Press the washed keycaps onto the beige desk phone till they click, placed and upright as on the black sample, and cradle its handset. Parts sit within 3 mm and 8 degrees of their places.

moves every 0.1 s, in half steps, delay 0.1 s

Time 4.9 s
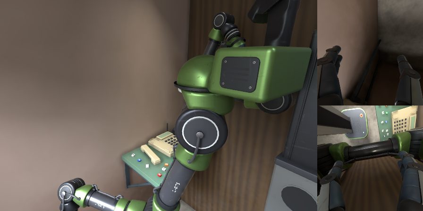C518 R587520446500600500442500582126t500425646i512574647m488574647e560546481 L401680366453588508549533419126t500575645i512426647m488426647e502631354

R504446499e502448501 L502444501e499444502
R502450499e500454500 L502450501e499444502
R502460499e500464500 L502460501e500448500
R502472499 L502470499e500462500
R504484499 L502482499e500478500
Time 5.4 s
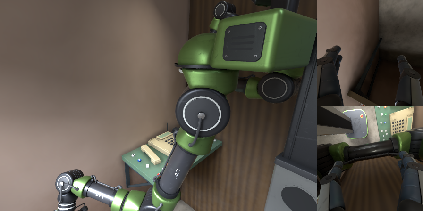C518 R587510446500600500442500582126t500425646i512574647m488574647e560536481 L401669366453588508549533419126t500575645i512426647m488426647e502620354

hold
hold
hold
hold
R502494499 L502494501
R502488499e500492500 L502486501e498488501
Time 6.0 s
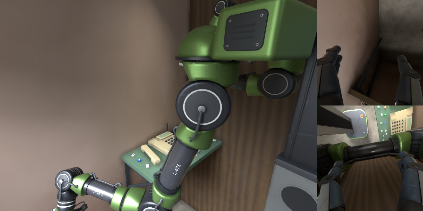C518 R587508446500600500442500582126t500425646i512574647m488574647e560534481 L401667366453588508549533419126t500575645i512426647m488426647e502617354

R502478499e500482500 L502476501e498478501
R504468499e502470501 L501464498e498466501
R504458499e502460501 L502456499e498456501
R504446499e502450501 L502446499e498448501
R502436499e500440500 L502436499e498444501
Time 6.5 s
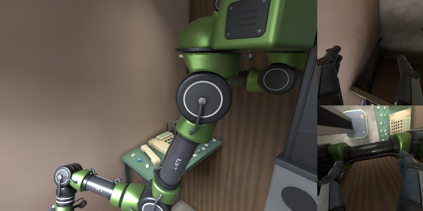C518 R587503446500600500442500582126t500425646i512574647m488574647e560529481 L401662366453588508549533419126t500575645i512426647m488426647e502613354

R502434499e500436500 L502432499e498444501
R502436499e500438500 L502432501e498444501
R504440499e502442501 L502438501e498444501
R504442499e502444501 L502440501e498444501
R504446499e502448501 L502444499e498444501
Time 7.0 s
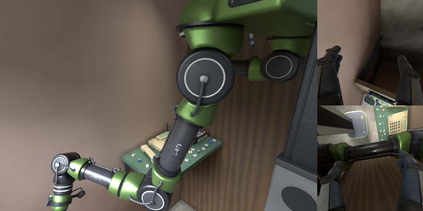C518 R587491446500600500442500582126t500425646i512574647m488574647e560517481 L401650366453588508549533419126t500575645i512426647m488426647e502602354

R504444499e502448501 L502444499e498444501
R504444499e500446500 L502442499e498444501
R502444499e500448500 L502442499e498444501
R502446499e500450500 L502444501e498444501
R502444499e500448500 L502442501e498444501
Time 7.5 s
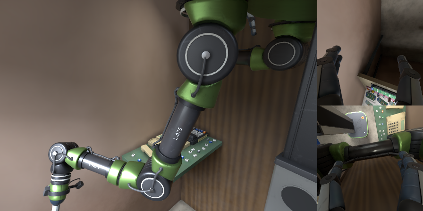C518 R587479446500600500442500582126t500425646i512574647m488574647e560505481 L401638366453588508549533419126t500575645i512426647m488426647e502591354

R504444499e502448501 L502444501e498444501
R504446499e502448501 L502444499e498444501
R504444499e502446501 L502442499e498444501
R504446499e502448501 L502444499e498444501
R504442499e500446500 L502442499e498444501
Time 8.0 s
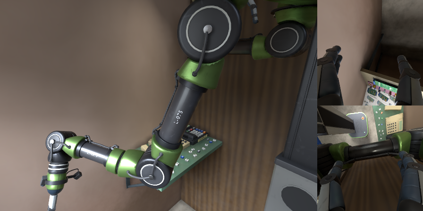C518 R587469446500600500442500582126t500425646i512574647m488574647e560494481 L401628366453588508549533419126t500575645i512426647m488426647e502580354

R504446499e500448500 L502444499e498444501
R504444499e500448500 L502442501e498444501
R502446499e500448500 L502444501e498444501
R502446499e500448500 L502444501e498444501
R504444499e500448500 L502442499e498444501
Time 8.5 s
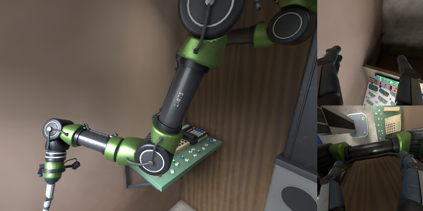C518 R587457446500600500442500582126t500425646i512574647m488574647e560483481 L401616366453588508549533419126t500575645i512426647m488426647e502568354

R504444499e502446501 L502442499e498444501
R504444499e502448501 L502442499e498444501
R504446499e500448500 L502444499e498444501
R504444499e500448500 L502442499e498444501
R504446499e500450500 L502446499e498444501
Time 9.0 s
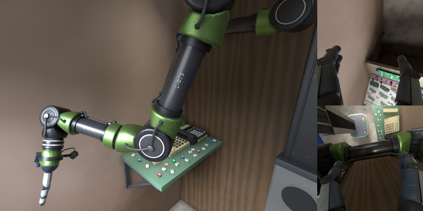C518 R587446446500600500442500582126t500425646i512574647m488574647e560472481 L401605366453588508549533419126t500575645i512426647m488426647e502557354

R504452499e500456500 L502450499e499444502
R504462499e502466501 L502460501e499450502
R504474499 L504472501e499462502
R504484499 L504484501
hold
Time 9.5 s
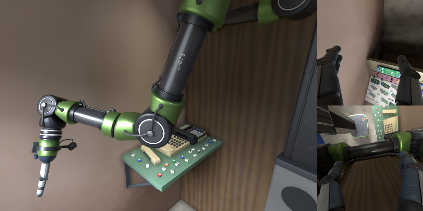C518 R587438446500600500442500582126t500425646i512574647m488574647e560463481 L401597366453588508549533419126t500575645i512426647m488426647e502547354

L502494499
hold
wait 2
R508504500498504493500t500507500i500493500m500493500 L506500508502500501500t500492500i500508500m500508500
R513510506494508484500t500512500i500488500m500488500 L514504518t500488500i500512500m500512500
R521522516486514465500t500511500i500489500m500489500 L527510540506502502500t500489500i500511500m500511500
